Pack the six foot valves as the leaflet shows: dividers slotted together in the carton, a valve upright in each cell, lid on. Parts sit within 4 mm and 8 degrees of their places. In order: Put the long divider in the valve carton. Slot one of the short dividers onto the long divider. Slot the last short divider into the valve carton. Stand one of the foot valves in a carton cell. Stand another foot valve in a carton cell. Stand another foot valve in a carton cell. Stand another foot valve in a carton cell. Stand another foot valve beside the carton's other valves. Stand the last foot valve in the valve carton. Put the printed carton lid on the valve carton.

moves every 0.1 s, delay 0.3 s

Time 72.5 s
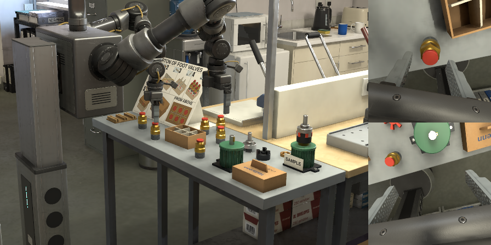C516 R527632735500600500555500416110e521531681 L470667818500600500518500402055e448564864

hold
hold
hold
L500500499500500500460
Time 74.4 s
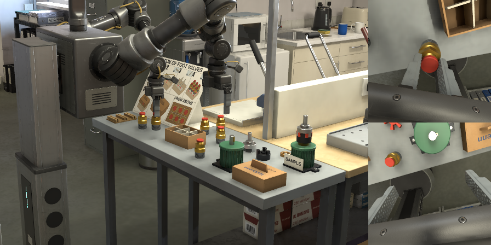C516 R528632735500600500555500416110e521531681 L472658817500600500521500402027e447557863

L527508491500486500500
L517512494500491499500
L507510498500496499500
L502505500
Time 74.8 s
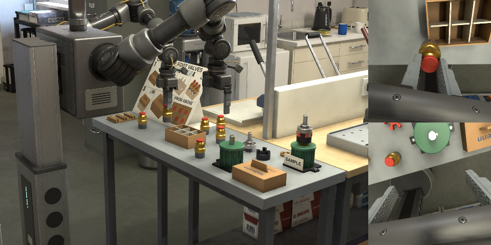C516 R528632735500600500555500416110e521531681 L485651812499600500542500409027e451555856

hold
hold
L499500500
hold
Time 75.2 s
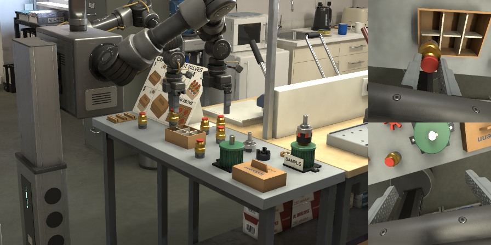C516 R528632735500600500555500416110e521531681 L490655811500600500550500413027e454559853

hold
L500499500
L500500500
L500504500
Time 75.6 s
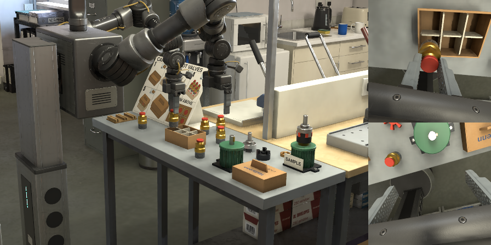C516 R528632735500600500555500416110e521531681 L490656811500600500549500413027e454559853

L500509500501500500500
L500515500
L499518500
L499517500
L500515500e504509497
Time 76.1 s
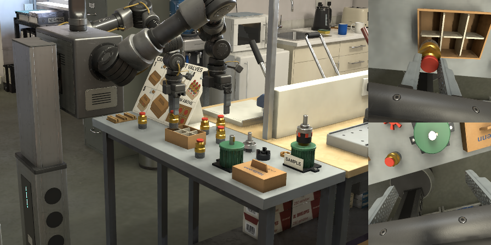C516 R528632735500600500555500416110e521531681 L490658811500600500550500413027e455560853

L500514500e503508498
L499514499e503510499
L499512499e502508500
L500509500
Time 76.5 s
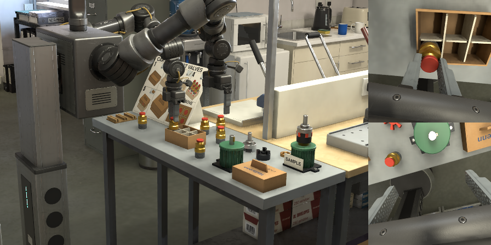C516 R528632735500600500555500416110e521531681 L490665811500600500550501413027e456565852

hold
hold
L500500500
hold
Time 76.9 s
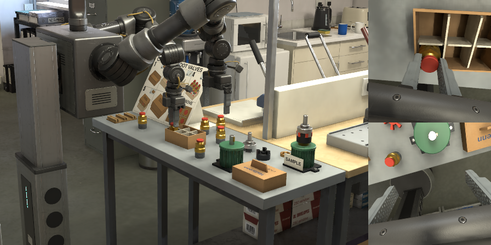C516 R528632735500600500555500416110e521531681 L490670811500600500550500413027e458569852

hold
L500500500500500500510
L500500500500500500509
hold
hold
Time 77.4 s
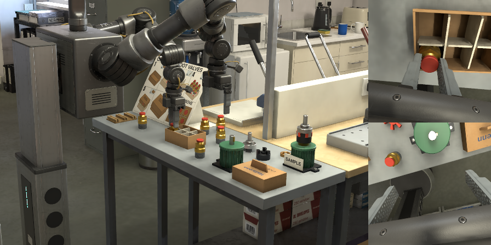C516 R528632735500600500555500416110e521531681 L490671811500600500550500413027e458569852

hold
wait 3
L499490500
L497479503500499500500
L490470513500497500500
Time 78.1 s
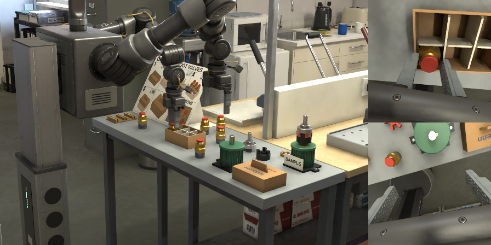C516 R528632735500600500555500416110e521531681 L490671811500600500550500413036e458569852

L481469524500496500520
L472478535499495500500
L467490541499493500500
L465499544500492500500e465495538
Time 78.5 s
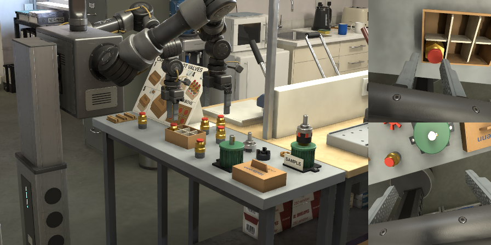C516 R528632735500600500555500416110e521531681 L488663813500600500551500414036e455564855

L465503543500493501500
L466505542500493501500
L466505541500493500500
L466508541500493500500
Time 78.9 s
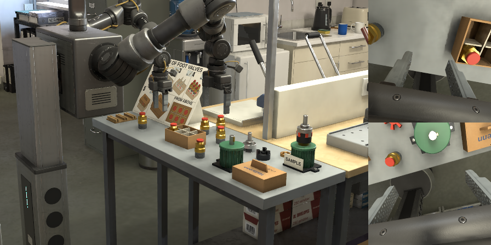C516 R528632735500600500555500416110e521531681 L475658829501600500559500419056e441559871

L467510540500493501500e461506526
L476514530501495501500
L486515518501497500500
L494510507
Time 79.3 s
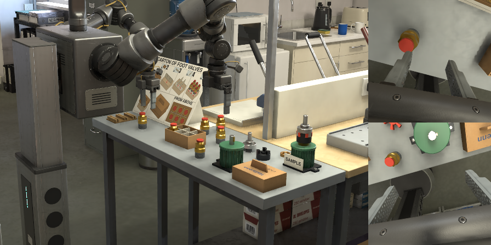C516 R528632735500600500555500416110e521531681 L460661849500600499568499426056e424561885

hold
hold
L500500500
hold
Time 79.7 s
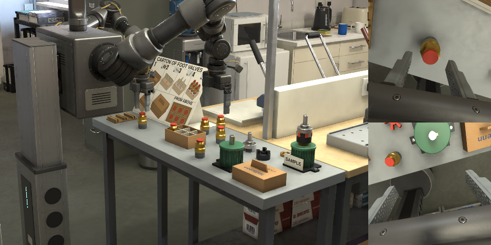C516 R528632735500600500555500416110e521531681 L454665856500600500571500429056e416564891

L500504500
L501509499
L500513499
L500514499
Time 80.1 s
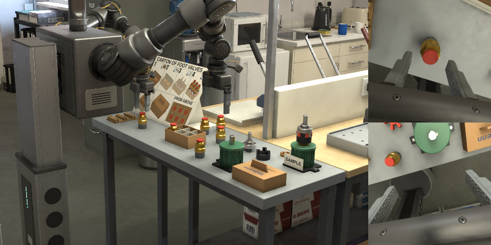C516 R528632735500600500555500416110e521531681 L454665856500600500571500429056e416564891

L500512500
L500506500
hold
hold
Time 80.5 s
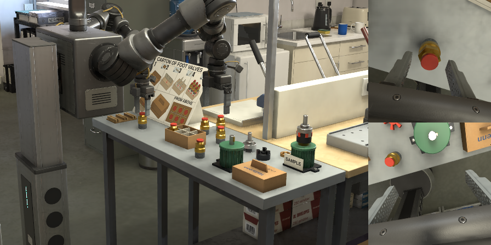C516 R528632735500600500555500416110e521531681 L455670855500600500571500429056e418568891

hold
L500500500500500500460
L500500500500500500460
L500500500500500500460
L500500500500500500460
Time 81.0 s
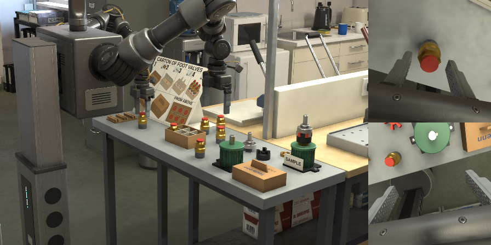C516 R528632735500600500555500416110e521531681 L455672855500600500571500429056e418569891

L500500500500500500470
hold
hold
hold
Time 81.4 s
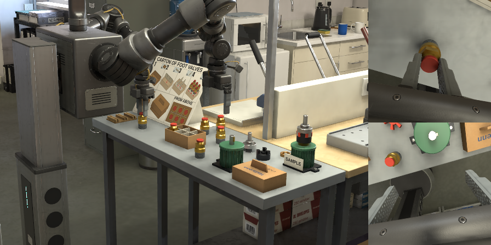C516 R528632735500600500555500416110e521531681 L455672855500600500571500429027e418569891

L500488500
L501475499
L508461493500498500500
L516454486500495500500e507465486
L527458477500492500500e520467478
L536468470500489500500e531477472
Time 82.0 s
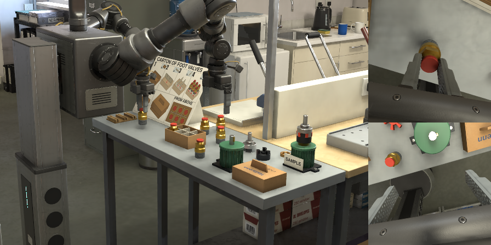C516 R528632735500600500555500416110e521531681 L455665855500600500571500429027e417566891

L542481465500488500500e538487469
L545489464500487500500
L545493464500487500500
L545495463500487500500
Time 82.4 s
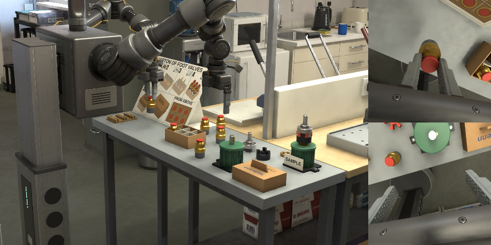C516 R527632735500600500555500416110e521531681 L467650845500600500579500439027e424554883

L544497463500487499500
L543499464500488499500
L534503472500490499500
L523507482500493499500e518507477
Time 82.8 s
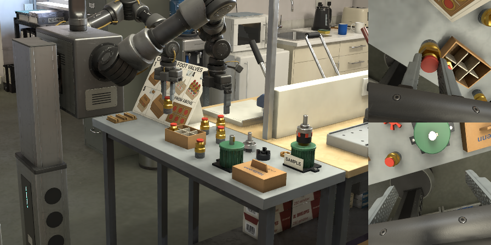C516 R528632735500600500555500416110e521531681 L486647829499600500589501455027e441553868

L511507492e509505489
L503505498e503503497
Le500501500
hold
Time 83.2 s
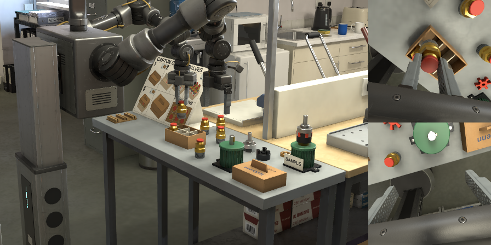C516 R528632735500600500555500416110e521531681 L499649818500600500594500467027e453556854

hold
hold
hold
L499507500
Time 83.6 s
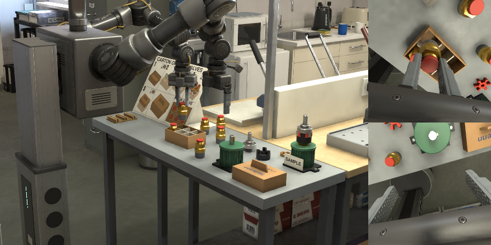C516 R528632735500600500555500416110e521531681 L499650818500600500594500467027e453557853

L499516500500500501500
L499521500
L500521500
L500520500
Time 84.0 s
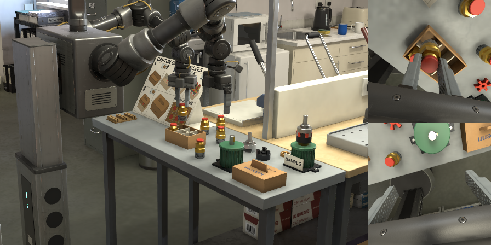C516 R528632735500600500555500416110e521531681 L499651818500600500594500467027e454558853

L499519500
L499515500
L499513500
L500513500
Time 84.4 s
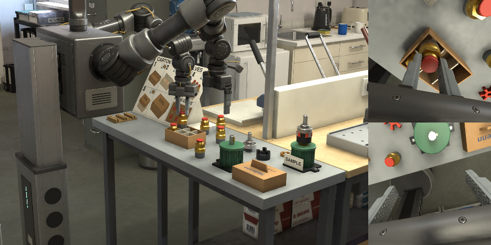C516 R528632735500600500555500416110e521531681 L499661818499600500594501467027e456564853

L500514500
L499512500
L499508500
L499504500
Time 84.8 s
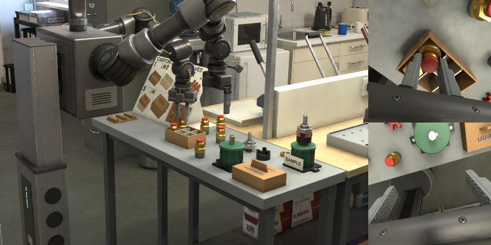C516 R528632735500600500555500416110e521531681 L498667818499600500594501467027e457569853

hold
hold
L500500500500500500510
L500500500500500500509
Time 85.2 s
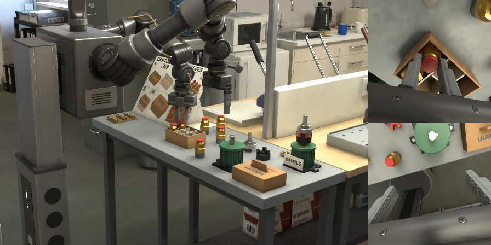C516 R528632735500600500555500416110e521531681 L498671818499600500594501467027e457572853

hold
hold
hold
hold
hold
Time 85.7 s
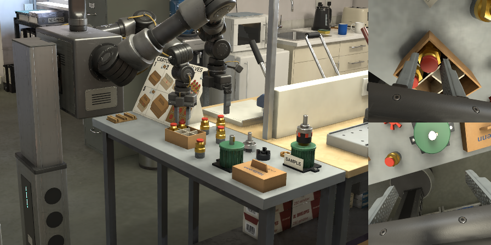C516 R528632735500600500555500416110e521531681 L498671818499600500594501467036e457572853

hold
L500489500
L502478501500497500500
L509470506500488499500e496480500
L518470512500478499520e498483497
L524480517500470500500e502494494
L527491519500466501500
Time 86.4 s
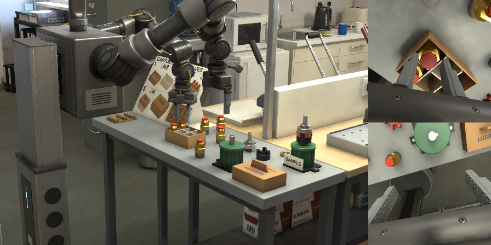C516 R528632735500600500555500416110e521531681 L499667819499600500595501468036e457569853

L528501519500465500500
L528505519500465500500
L527509518500466500500
L526511517500467499500
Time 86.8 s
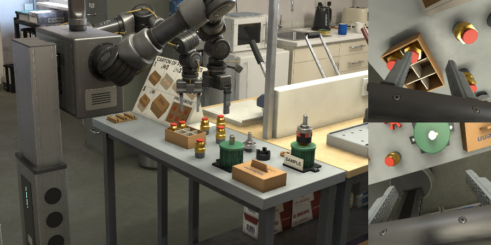C516 R527632735500600500555500416110e521531681 L508658825500600500600500507056e457566851

L519514513501475499500
L512516509501484500500
L506511505
hold
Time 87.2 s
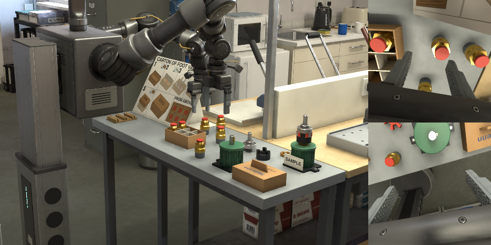C516 R528632735500600500555500416110e521531681 L519661832500600499584501554056e462574845

L500500500500500499500
hold
hold
L500506501
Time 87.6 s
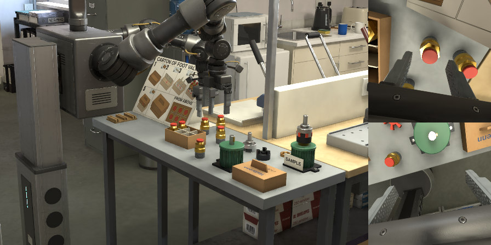C516 R528632735500600500555500416110e521531681 L523665834499600500576501565056e464579841

L500512501
L500515501
L500514500
L499509500
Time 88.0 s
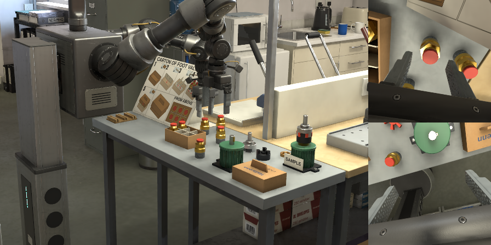C516 R528632735500600500555500416110e521531681 L523666835500600500576500565056e464580841

hold
L500500500
hold
hold
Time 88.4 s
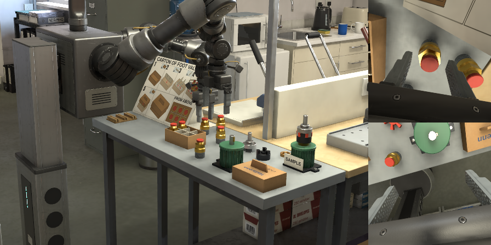C516 R528632735500600500555500416110e521531681 L523672835500600500576500565056e464583841

L500500500500500500460
L500500500500500500460
L499500500500500500460
L499500500500500500460
L500500500500500500461
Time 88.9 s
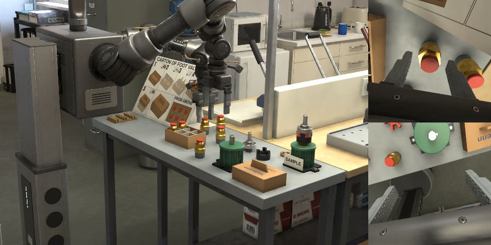C516 R528632735500600500555500416110e521531681 L523672835500600500576500565056e464583841

L500500500
hold
hold
hold
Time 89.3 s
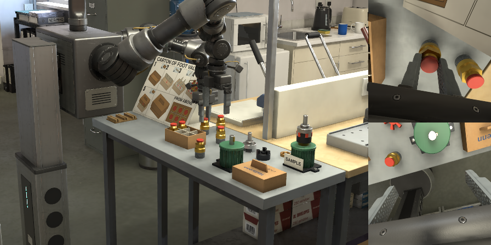C516 R528632735500600500555500416110e521531681 L523672835500600500576500565027e464584841

hold
L500489500
L499476499
L495461494500499500500e495468506
L490454486500498500500e491459509
L481456476500496500500e489456509
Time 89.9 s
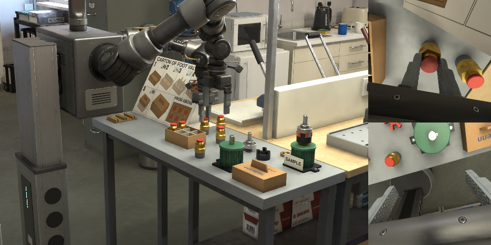C516 R528632735500600500555500416110e521531681 L523671835500600500576500565027e464583841

L474466466500495500500e488461508
L469477460500494500500e490469505
L467486457500494501500e493480502
L466493456499494501500e497490500
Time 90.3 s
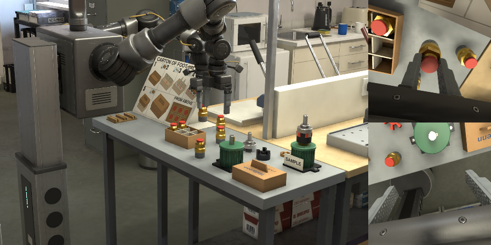C516 R528632735500600500555500416110e521531681 L519654829500600500574500567027e461568844

L467497457499494501500e499496499
L475503467499495500500e502502497
L483507477500496500500
L491508488
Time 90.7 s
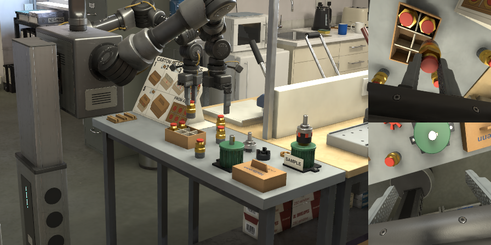C516 R528632735500600500555500416110e521531681 L505647812500600501568499574027e458558846

L497505496
L499502500
hold
hold
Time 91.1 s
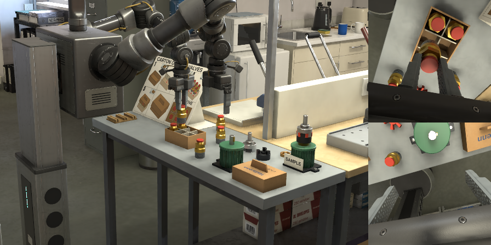C516 R528632735500600500555500416110e521531681 L497649802500600500563499577027e459560845

L500499500
hold
L500504500
L500512500
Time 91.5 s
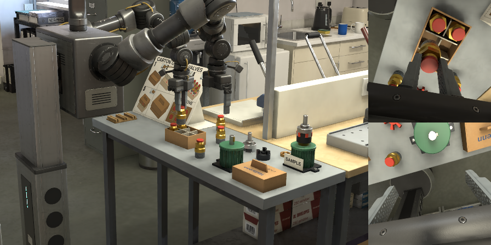C516 R528632735500600500555500416110e521531681 L497650802500600500563500577027e459560845

L500519500499500500500
L499521500
L499521500
L500520500
L500517499
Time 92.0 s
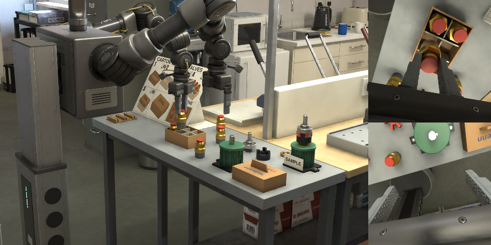C516 R528632735500600500555500416110e521531681 L497655802500600500563500577027e460564845

L500513499
L499512500
L499513500
L500513500
